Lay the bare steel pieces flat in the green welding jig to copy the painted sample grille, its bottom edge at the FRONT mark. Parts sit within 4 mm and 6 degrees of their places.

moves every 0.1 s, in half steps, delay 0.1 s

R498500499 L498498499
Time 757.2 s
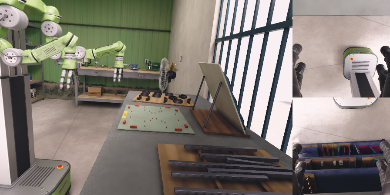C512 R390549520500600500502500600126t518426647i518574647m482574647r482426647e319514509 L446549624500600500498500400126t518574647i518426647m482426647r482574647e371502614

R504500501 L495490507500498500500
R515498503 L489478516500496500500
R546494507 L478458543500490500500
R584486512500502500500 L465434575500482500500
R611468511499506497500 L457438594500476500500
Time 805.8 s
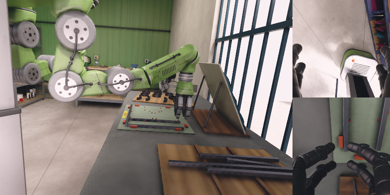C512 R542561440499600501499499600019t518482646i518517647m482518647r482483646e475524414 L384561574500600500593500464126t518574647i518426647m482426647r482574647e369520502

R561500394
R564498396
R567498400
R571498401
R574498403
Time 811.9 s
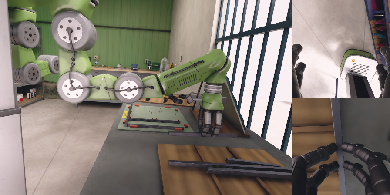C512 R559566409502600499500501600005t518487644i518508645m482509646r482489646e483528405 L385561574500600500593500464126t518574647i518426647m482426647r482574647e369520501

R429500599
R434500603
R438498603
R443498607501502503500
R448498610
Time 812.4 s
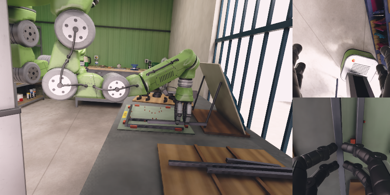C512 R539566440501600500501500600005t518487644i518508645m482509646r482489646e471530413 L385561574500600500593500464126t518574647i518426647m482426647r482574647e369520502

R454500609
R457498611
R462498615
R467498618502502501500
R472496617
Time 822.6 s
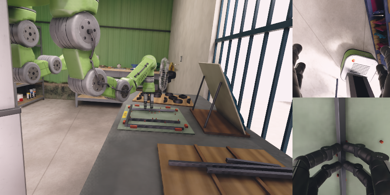C512 R507574512505600501497499600007t518489645i518512646m482512645r482490645e468539449 L384562575500600500593500464126t518574647i518426647m482426647r482574647e369520502

Rt500499501i500504501r500498501
Rt500502499i500501500r500501500
Rt500504499i500497500m500498500r500503500
Rt500506499i500495500m500496500r500505500
Rt500505500i500495500m500496500r500505500
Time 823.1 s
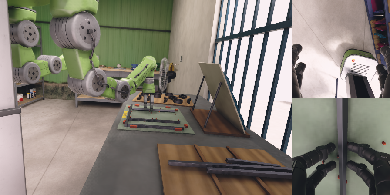C512 R506574512505600501497499600017t518484646i518517647m482517646r482483647e468540448 L384561574500600500593500464126t518574647i518426647m482426647r482574647e369520501

Rt500504500i500495500m500496500r500505500
Rt500504500i500500499m500496500r500505500
Rt500504500i500500499m500496500r500505500
Rt500504500m500495500r500505500
Rt500504500m500501500r500506500
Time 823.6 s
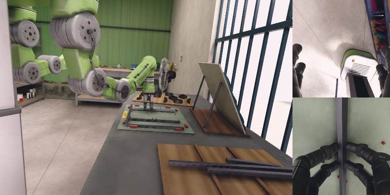C512 R506574512505600501497499600008t518491646i518515646m482512647r482491647e468540448 L384561574500600500593500464126t518574647i518426647m482426647r482574647e369520501

Rt500501500m500498499r500502499
Rt500505498i500492498m500490496r500508496
Rt500505497i500491497m500487495r500508495
Rm500489496r500509496
Rt500505498i500492497m500488495r500510496e500492500 Le501502503
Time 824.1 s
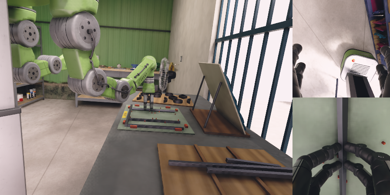C512 R506574512505600501497499600003t518493646i518512646m482512647r482493646e468540448 L384561574500600500593500464126t518574647i518426647m482426647r482574647e369520501

Rt500506498i500491497m500487495r500511496
Ri500489496m500485494r500512495
R498500499t500507497i500488495m500484493r500514494
Rt500508496i500487494m500483492r500515492
R497500501i500486494m500482492r500516492
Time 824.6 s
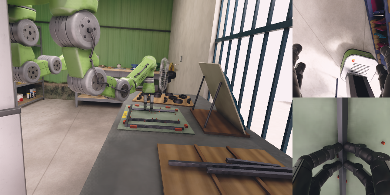C512 R506574512505600501497499600001t518495645i518512646m482511647r482494646e468538448 L384561574500600500593500464126t518574647i518426647m482426647r482574647e369521501

Ri500485493m500481491
R497500501t500504498i500490496m500487494r500510495
Rt500495500i500498499m500497497r500499498
Rt500489501i500504501m500505499r500491500
Rt500488501i500506501m500506500r500489500
Rt500490501i500507501m500507501r500489501
Rt500497501m500504501r500495501
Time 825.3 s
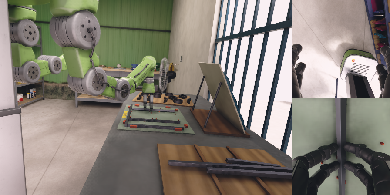C512 R506574512505600501497499600012t518486646i518514646m482514646r482488646e468538448 L384562574500600500593500464126t518574647i518426647m482426647r482574647e369521502

Ri500501500
Rt500501500
Rr500501500
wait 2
R507498497501500503500t500499500i500501500m500501500r500499500
R516498499499502504500
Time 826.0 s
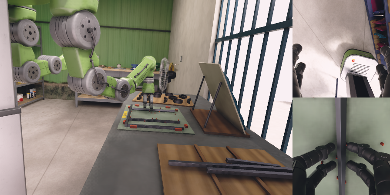C512 R506574512505600501497499600019t518483647i518517646m482517647r482483647e468539448 L384562574500600500593500464126t518574647i518426647m482426647r482574647e369521501

R518500498498502506500
R517500500498500506500
R509504497501500503500
R502506497
hold
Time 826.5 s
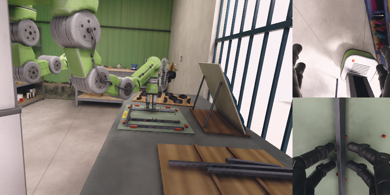C512 R510575513500600500498500600020t518482647i518518646m482518647r482482647e471537450 L385562574500600500593500464126t518574647i518426647m482426647r482574647e369521501

hold
hold
Rt500505500i500495500m500495500r500506500
hold
Rt500505500m500495500
R499500497i500500501m500499500r500501500
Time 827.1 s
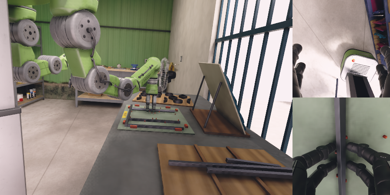C512 R510576513500600500498500600015t518485647i518516647m482516647r482485647e471537450 L384562574500600500593500464126t518574647i518426647m482426647r482574647e369521501

R499500497t500513494i500481492m500480491r500520491
Rt500525485i500464478m500463477r500537477
Rt500534478i500453464m500453464r500546464
Rt500528482i500456467m500457467r500541469
Ri500462472m500461471
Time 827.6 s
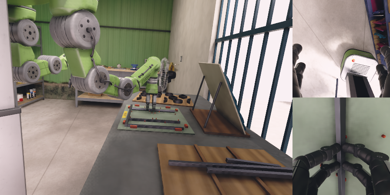C512 R510575513500600501498499600000t518493643i518509644m482508644r482491645e471537450 L384561574500600500593500464126t518574647i518426647m482426647r482574647e369520501

Ri500461470m500460470r500541468
Rt500526483m500460469r500542467
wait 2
Rt500523485i500464473m500463473r500538471
R499504497497500501500t500511494i500479488m500479488r500522487
Rt500494502i500501500m500501500r500499499
Rt500488503i500510502m500510502r500490501
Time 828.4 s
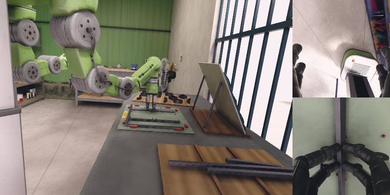C512 R510575513500600500498500600000t518493643i518509644m482509644r482491645e472536450 L384561574500600500593500464126t518574647i518426647m482426647r482574647e369521502

Rt500487504i500512503m500512503r500489502
Rt500489503i500513503m500513503r500489502
R502502497t500497501m500509502r500495501
Ri500501500m500502500r500499500
Rt500502500i500498500m500499500r500502500
